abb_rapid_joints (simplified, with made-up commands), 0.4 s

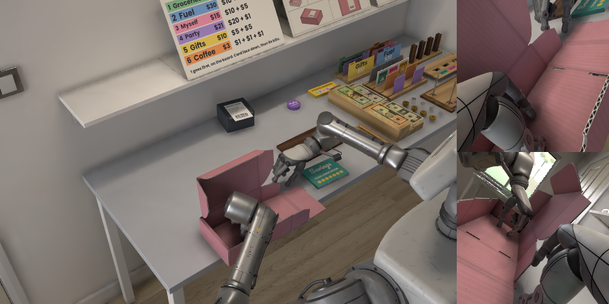R joints 42 34 -22 62 107 -73 -77, 706 -194 42, 7 48 -88, 13 87 48, 30, tips 13 19 134, 16 83 135, 7 47 80, -11 44 71. L joints 35 20 -45 98 24 -71 26, 642 22 19, 0 0 -100, -84 54 0, 18, tips 15 -26 135, 16 -74 136, 7 -47 80, -11 -43 71. Torso joints 705. Base. Camera -199 664 1198, 63 -45 -63, -60 -80 -3
T_ROB_R: MoveAbsJ [42.0,33.9,-21.8,61.5,106.9,-73.4,-77.0], v10, fine, tool0;
T_ROB_R: g_MoveTo 29.8;
T_ROB_R: Set_thumb [13.4,18.9,133.8];
T_ROB_R: Set_index [16.1,82.6,135.3];
T_ROB_R: Set_middle [6.9,47.2,80.1];
T_ROB_R: Set_ring [-11.0,43.6,71.3];
T_ROB_L: MoveAbsJ [34.7,19.8,-45.4,98.0,23.7,-71.0,26.4], v10, fine, tool0;
T_ROB_L: g_MoveTo 18.3;
T_ROB_L: Set_thumb [14.5,-26.3,134.7];
T_ROB_L: Set_index [16.3,-74.3,135.7];
T_ROB_L: Set_middle [6.8,-47.3,80.3];
T_ROB_L: Set_ring [-10.8,-43.4,71.5];
Set_torso [705.1];
Set_base [0.0,0.0,0.0];

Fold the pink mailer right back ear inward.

T_ROB_R: MoveAbsJ [33.8,41.4,-31.3,92.0,90.0,-57.6,-56.9], v400, fine, tool0;
T_ROB_R: Set_thumb [13.6,19.1,133.5];
T_ROB_R: Set_index [16.1,82.7,135.4];
T_ROB_R: Set_ring [-11.0,43.7,71.8];
T_ROB_L: MoveAbsJ [33.2,19.7,-46.0,96.2,22.6,-68.3,26.1], v30, fine, tool0;
T_ROB_L: g_MoveTo 32.9;
T_ROB_L: Set_thumb [12.5,-16.2,135.7];
T_ROB_L: Set_index [15.3,-83.8,136.7];
T_ROB_L: Set_middle [6.8,-46.9,80.4];
T_ROB_L: Set_ring [-10.8,-43.1,71.8];
Set_torso [703.5];
Set_base [0.1,0.0,0.0];
